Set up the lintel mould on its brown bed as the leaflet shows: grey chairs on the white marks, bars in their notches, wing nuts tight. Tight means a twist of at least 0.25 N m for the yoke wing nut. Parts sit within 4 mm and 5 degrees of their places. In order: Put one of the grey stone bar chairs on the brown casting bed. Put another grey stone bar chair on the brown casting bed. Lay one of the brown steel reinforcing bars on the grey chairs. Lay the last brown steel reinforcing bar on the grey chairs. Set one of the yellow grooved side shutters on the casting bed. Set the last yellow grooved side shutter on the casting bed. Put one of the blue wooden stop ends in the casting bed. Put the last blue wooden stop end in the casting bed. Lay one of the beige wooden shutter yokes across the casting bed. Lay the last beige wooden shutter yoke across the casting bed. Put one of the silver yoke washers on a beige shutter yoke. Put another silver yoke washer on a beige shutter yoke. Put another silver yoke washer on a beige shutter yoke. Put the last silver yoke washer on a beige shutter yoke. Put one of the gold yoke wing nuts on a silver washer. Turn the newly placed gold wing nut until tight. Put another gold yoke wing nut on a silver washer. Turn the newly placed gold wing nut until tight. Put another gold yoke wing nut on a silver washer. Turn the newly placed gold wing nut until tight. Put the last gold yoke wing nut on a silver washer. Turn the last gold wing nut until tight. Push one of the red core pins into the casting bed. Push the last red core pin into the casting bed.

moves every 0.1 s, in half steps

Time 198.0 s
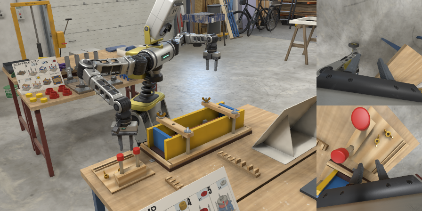C523 R455671534500600500400500508035e413589585 L589645746500600500581499442050e544597802

R435546445498514500500
R458562465500508502500
R482560482500504502500
R496546494
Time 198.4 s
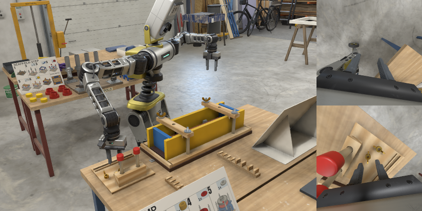C523 R445683525499600501401499516035e416592581 L589645746500600500581500442050e543596802

R500526500498500500500
hold
hold
hold
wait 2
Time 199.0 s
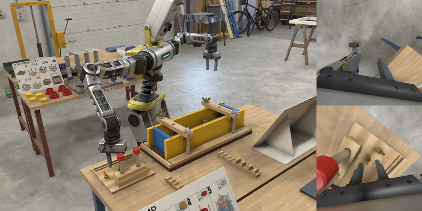C523 R445686525499600500401499516035e417593580 L589645746500600500581500442050e543596802

hold
R504512500
R508526498500498498500
R506538498
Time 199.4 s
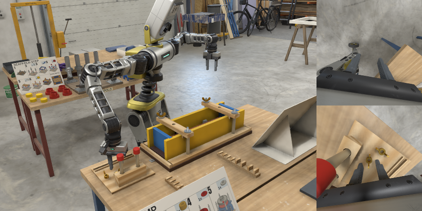C523 R446689525500600500401500515035e418594578 L589645746500600500581500442050e543596802

R502542498
R500536500
R500524500
R498512500
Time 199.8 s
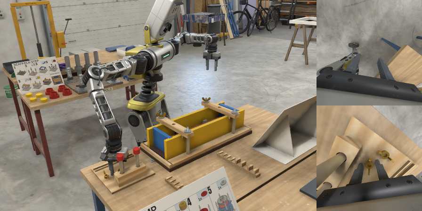C523 R446697525500600500401500515035e422595575 L589645746500600500581500442050e544596802

hold
R500500500
hold
R500500500500500500465
hold
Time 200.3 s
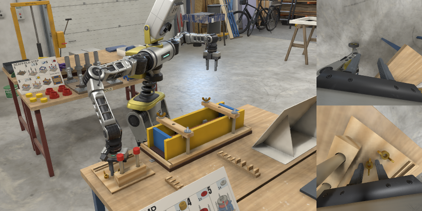C523 R446697525500600500401500515020e422595575 L589645746500600500581500442050e544596802

hold
hold
R502496500
R500482500e488500510
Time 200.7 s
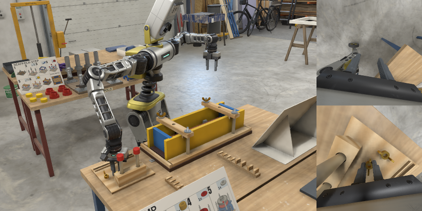C523 R446697525500600500401500515019e422595575 L589645746500600500581500442050e544596802

R500464500e480498516
R504440502500498500500
R510422504500494500500
R530408512500482500500
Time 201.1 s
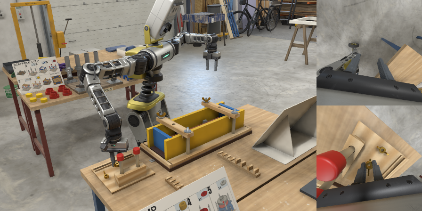C523 R447682525500600499401500511019e417593580 L589645746500600500581499442050e544596802

R554400519502470500500
R570402525502462500500e492490510
R580410529502456500500
R596430533500448500500
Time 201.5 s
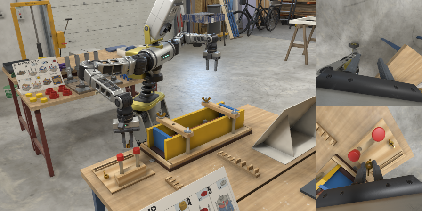C523 R461664530500600500401500486019e415590583 L589645746500600500581500442050e544596802

R608454537500440500500
R617472540502436500500
R619482540502434500500
R621486540500434500500
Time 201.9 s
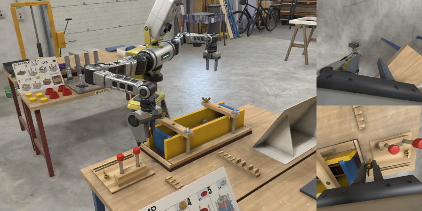C523 R488656539500600500422500438019e423592574 L589645746500600500581500442050e544596802

R621486540500434500500
R619484542500434500500
R617486540500436500500
R611488539500438500500
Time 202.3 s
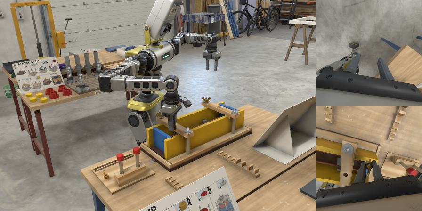C523 R514653548499600500460500408019e441599564 L589645746500600500581500442050e544596802

R600492535502444500500e590520471
R576500527500458500500e570508481
R550504517500472498500e546506491
R524504508
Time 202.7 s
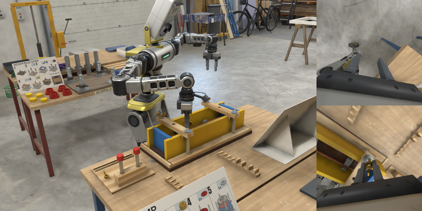C523 R528652553500600500488500401019e456602559 L589645746500600500581500442050e544596802

hold
R500500500500500500500
hold
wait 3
R500504500500496498500
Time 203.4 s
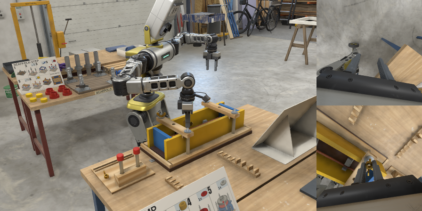C523 R528653553500600500488500401019e457602559 L589645746500600500581500442050e544596802

R500508500500494496500
R498510502
R498510502500498498500
R500506500
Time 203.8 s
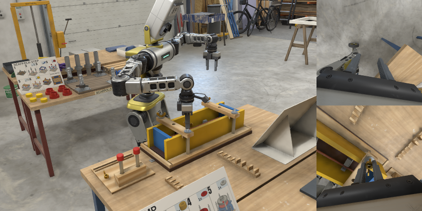C523 R528654553502600500490500400019e455602559 L589645746500600500581500442050e544596802

hold
hold
hold
R500508500
R500516500
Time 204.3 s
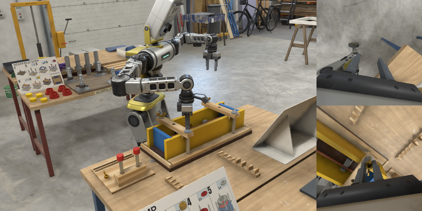C523 R528655553502600500491500400019e455602559 L589645746500600500581500442050e544596802

R500516500
R500512500500506500500
R500506500500548500500
R502502500502592500500
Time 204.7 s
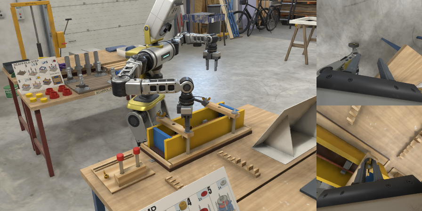C523 R528658553502600500477500403019e455603559 L589645746500600500581499442050e544596802

R502502500502614500500
R502502500502610500500
R502502500502570498500
hold
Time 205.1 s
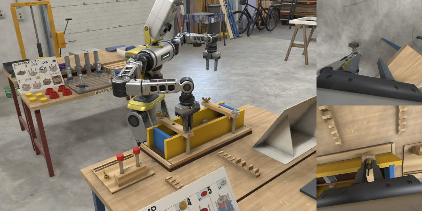C523 R528658553501600500419501441019e456603559 L589645746500600500581499442050e544596802

hold
hold
R502502500500500500533
hold
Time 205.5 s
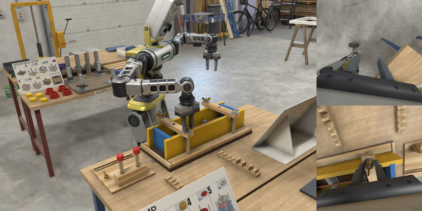C523 R528658553501600500418501443045e456604559 L589645746500600500581500442050e544596802

hold
hold
R500490490
R504476472
